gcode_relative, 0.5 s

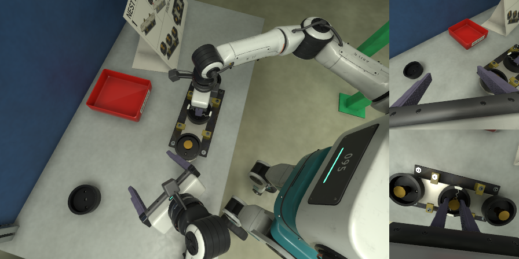R 515 -7 83, 0 0 -100, 47 -88 0, 29. L 471 267 169, 71 -7 -70, -10 -100 0, 128. Base. Camera 360 260 725, 17 -28 -94, -77 -63 5

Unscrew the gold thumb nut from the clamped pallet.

T1 G91 G1 X0.0 Y0.0 Z0.0 A0.0 B0.1 C9.0 S43.9
